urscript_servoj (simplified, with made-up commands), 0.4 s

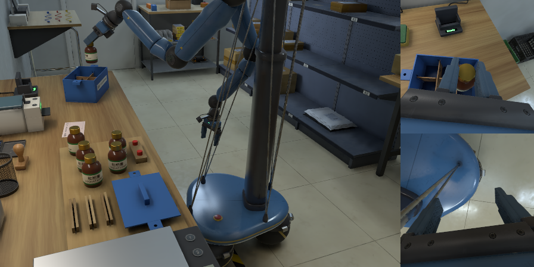R joints 0 -32 72 3 -34 137, 120 -209 527, 10 3 -99, 64 -77 4, 94. L joints -31 35 93 -18 -81 -162, 686 -76 1090, 76 -11 -64, -15 -99 0, 31. Torso joints 680. Base. Camera 219 1578 1465, -2 -89 -45, -100 1 2
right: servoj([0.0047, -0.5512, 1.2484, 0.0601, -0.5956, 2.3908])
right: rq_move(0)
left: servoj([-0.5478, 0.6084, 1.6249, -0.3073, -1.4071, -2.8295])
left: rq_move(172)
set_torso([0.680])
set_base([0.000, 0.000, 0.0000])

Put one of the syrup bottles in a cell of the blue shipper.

right: servoj([0.0033, -0.5513, 1.2481, 0.0604, -0.5949, 2.3918])
left: servoj([-0.5536, 0.6304, 1.5763, -0.2799, -1.3727, -2.8458])
left: rq_move(207)
set_base([0.000, 0.000, 0.0001])
